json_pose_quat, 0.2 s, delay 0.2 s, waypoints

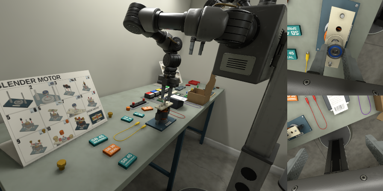R 376 -94 416, 0 0 -100, 0 -100 0, 110. L 350 183 162, 0 0 -100, -98 -18 0, 29. Base. Camera -152 878 447, 66 -68 -32, -68 -72 11
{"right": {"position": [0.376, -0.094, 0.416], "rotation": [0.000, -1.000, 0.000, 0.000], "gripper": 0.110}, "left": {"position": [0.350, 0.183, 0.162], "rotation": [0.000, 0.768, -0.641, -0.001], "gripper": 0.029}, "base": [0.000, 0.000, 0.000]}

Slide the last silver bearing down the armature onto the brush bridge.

{"right": {"position": [0.375, -0.094, 0.416]}, "left": {"position": [0.350, 0.183, 0.158], "rotation": [0.000, 0.768, -0.640, 0.001], "gripper": 0.000}}
